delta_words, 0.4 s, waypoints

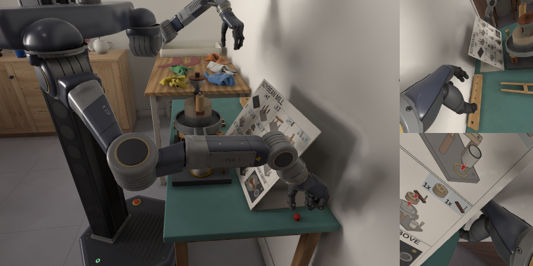R 276 504 460, 0 100 0, 98 0 17, 32, tips 15 24 124, 24 70 125, 6 70 125, -10 40 66, -21 39 60. L 136 204 1121, 0 100 0, -62 0 78, 68, tips 15 -5 124, 24 -88 125, 6 -88 125, -10 -40 66, -22 -39 59. Base. Camera 1301, 0 51 86, 100 1 0

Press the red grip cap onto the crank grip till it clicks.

R down 5 tipaway 0 open 1t500500500i500500500r500500500l501500499 L right 0t500500500i500500500m500500500r500500500l500500500 B500500500
